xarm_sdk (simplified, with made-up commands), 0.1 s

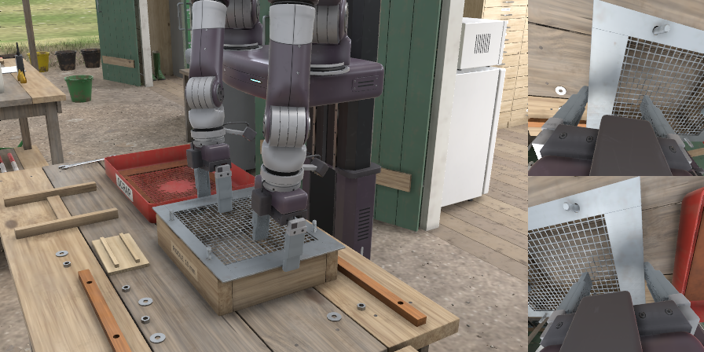R 325 198 84, 0 12 -99, 0 -99 -12, 94. L 324 446 85, 2 -12 -99, 0 -99 12, 94. Base. Camera 768 1187 532, -46 -82 -34, -87 50 0
right.set_servo_cartesian([325.1, 198.3, 84.2, -173.0, 0.0, -0.1])
right.set_gripper_position(850)
left.set_servo_cartesian([324.0, 445.9, 85.4, 173.3, -0.9, -0.1])
left.set_gripper_position(850)
base.move(0.0, 0.0, 0.0)

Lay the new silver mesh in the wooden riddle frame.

right.set_servo_cartesian([327.1, 204.3, 84.3, -171.8, -0.6, 0.2])
left.set_servo_cartesian([321.9, 440.5, 82.4, 172.2, -0.5, -0.1])
left.set_gripper_position(849)
base.move(0.0, -0.2, 0.0)
